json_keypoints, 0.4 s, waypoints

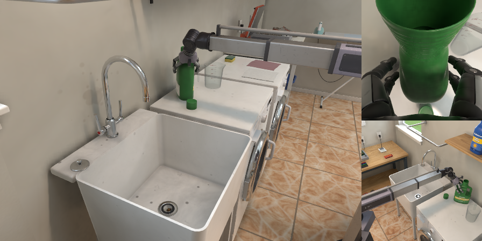R 633 -856 1025, -9 -65 -76, -99 14 0, 104, tips 18 -60 147, 18 60 146, -18 60 147, -18 -59 147. Camera 1083 472 1462, -27 -83 -48, -95 30 1
{"arm": {"points": [644.1, -778.4, 1115.9, 694.0, -864.7, 1024.8, 571.4, -847.2, 1025.2], "thumb": [18.3, -59.7, 146.9], "index": [18.4, 60.1, 146.5], "middle": [-18.4, 59.7, 147.0], "ring": [-18.4, -59.3, 147.0]}}

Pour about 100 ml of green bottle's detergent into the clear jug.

{"arm": {"points": [642.9, -784.2, 1115.7, 689.5, -869.0, 1023.7, 573.6, -852.4, 1024.1], "thumb": [18.3, -54.7, 146.9], "index": [18.4, 56.1, 146.5], "middle": [-18.4, 56.7, 147.0], "ring": [-18.4, -56.3, 147.0]}}
